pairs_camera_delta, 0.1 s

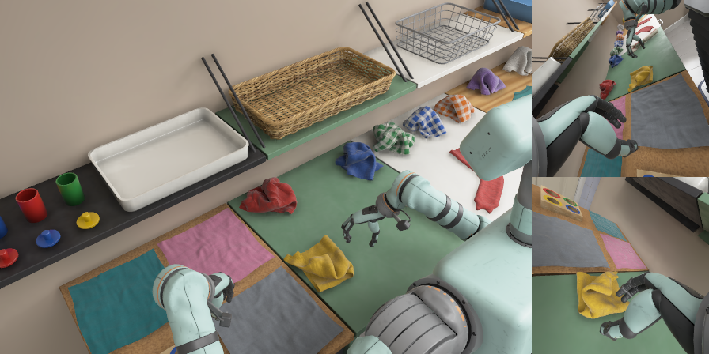R 245 165 1209, 0 84 54, -94 -18 28, 47, tips 13 9 105, 18 69 105, 3 69 105. L -89 265 951, 4 76 65, -33 62 -71, 32, tips 13 -17 105, 18 -62 105, 3 -62 105. Base. Camera 1028, -4 -76 -65

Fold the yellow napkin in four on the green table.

R: position x=-4 y=+0 z=+0 rotation rx=+0.0 ry=+0.2 rz=+0.1 thumb thumb_x=+0 thumb_y=+0 thumb_z=+0 | L: position x=+0 y=+0 z=+0 grip=-1 thumb thumb_x=+0 thumb_y=+0 thumb_z=+0 index index_x=+0 index_y=+0 index_z=+0 middle middle_x=+0 middle_y=+1 middle_z=+0 | base forward=+0 left=+0 turn_left=+0.0
